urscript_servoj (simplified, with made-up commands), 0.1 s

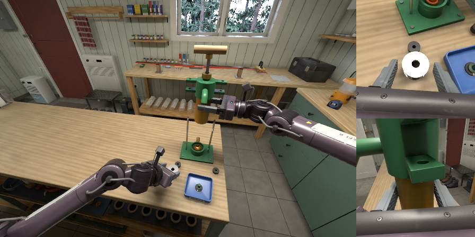R joints 92 46 -100 87 6 37 90, 628 -6 307, 21 98 -5, 98 -22 0, 58. L joints 12 47 -31 130 -47 -52 80, 470 102 54, 64 -30 -71, -43 -90 0, 62. Torso joints 744. Base. Camera 145 14 589, 79 13 -60, 16 -99 0
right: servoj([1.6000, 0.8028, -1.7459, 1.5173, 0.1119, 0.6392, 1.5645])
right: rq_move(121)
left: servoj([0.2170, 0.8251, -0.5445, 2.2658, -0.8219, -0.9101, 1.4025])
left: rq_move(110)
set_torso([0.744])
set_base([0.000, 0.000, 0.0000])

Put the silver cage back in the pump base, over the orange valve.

right: servoj([1.5985, 0.8073, -1.7378, 1.5242, 0.1226, 0.6369, 1.5703])
right: rq_move(145)
left: servoj([0.2080, 0.8132, -0.5992, 2.2094, -0.6838, -0.9028, 1.2800])
set_base([0.000, 0.000, -0.0004])
